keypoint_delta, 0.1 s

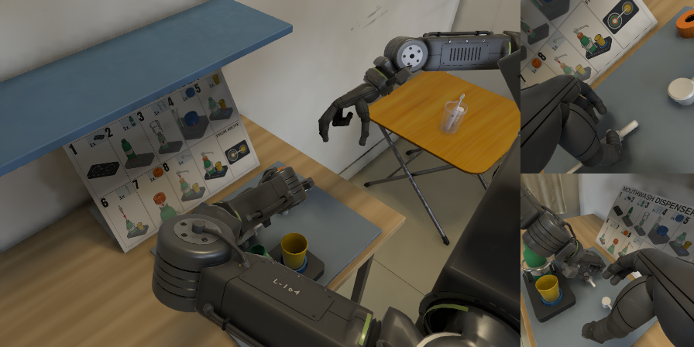R 157 559 665, -12 81 -57, -98 0 20, 60, tips 13 3 104, 20 76 105, 5 76 105, -9 34 55, -18 33 50. L -29 742 609, 0 100 0, 70 0 -72, 14, tips 14 -21 90, 14 -58 91, 5 -36 63, -8 -34 56, -18 -33 50. Base. Camera 800, -2 70 71, 100 3 0

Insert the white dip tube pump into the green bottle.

R500500500496500501505500499t500500500i500500500m500500500r500500500l500500500 L500506500496499503502499497t500500500i500499500m500500500r500500500l500500500 B500500500
